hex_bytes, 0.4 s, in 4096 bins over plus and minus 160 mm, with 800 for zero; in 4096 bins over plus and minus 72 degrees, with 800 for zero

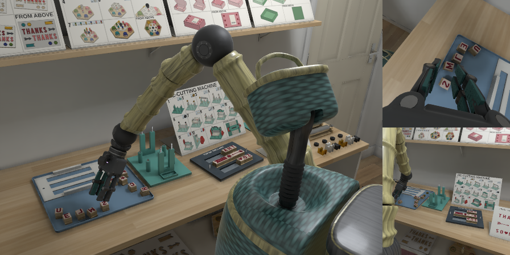R -301 823 1090, -36 85 -38, -71 1 70, 36. Camera 914, 1 45 89, 100 -3 0

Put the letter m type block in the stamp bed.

93786195A8037FE7EDADF
